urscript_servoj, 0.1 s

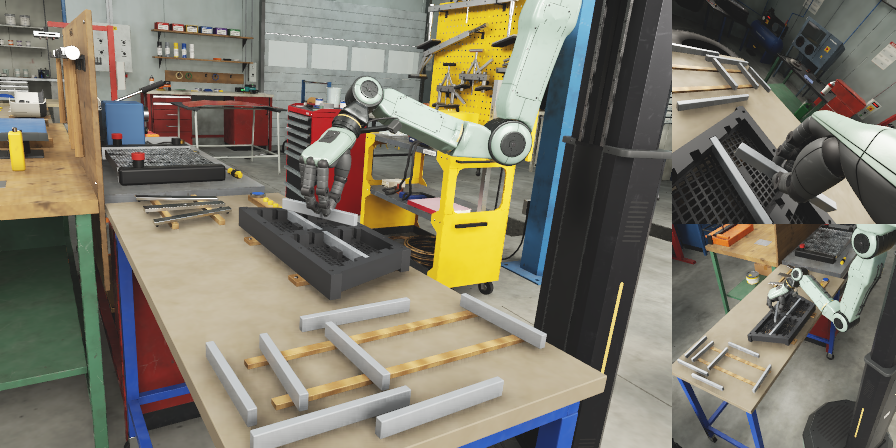R joints 1 4 107 28 -81 -42, 561 102 131, 3 5 -100, 72 69 6, 7, tips 19 42 148, 31 67 150, 8 68 149, -13 52 68. Torso joints 815. Base. Camera 667 1161 398, -12 -95 -28, -99 11 5
servoj([0.0185, 0.0705, 1.8640, 0.4867, -1.4211, -0.7301])
rq_move(241)
set_thumb([0.019, 0.042, 0.148])
set_index([0.031, 0.067, 0.150])
set_middle([0.008, 0.068, 0.149])
set_ring([-0.013, 0.052, 0.068])
set_torso([0.815])
set_base([0.000, 0.000, 0.0000])

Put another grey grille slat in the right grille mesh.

servoj([0.1019, 0.0942, 1.8266, 0.4538, -1.3810, -0.6945])
rq_move(255)
set_thumb([0.021, 0.060, 0.142])
set_index([0.029, 0.057, 0.146])
set_middle([0.007, 0.060, 0.146])
